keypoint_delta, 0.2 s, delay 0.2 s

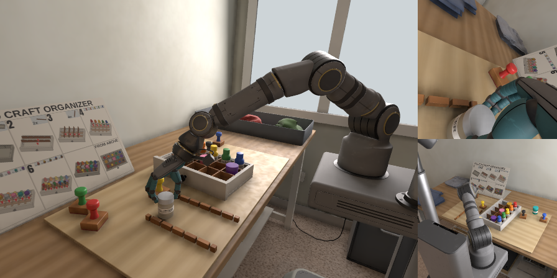R -102 355 554, 0 100 0, -95 0 -32, 37, tips 13 13 104, 17 63 105, 3 62 105. Base. Camera 421, 1 32 95, 100 -4 0

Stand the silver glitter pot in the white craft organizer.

R508457543487501496515501505t501520496i500486497m501493498
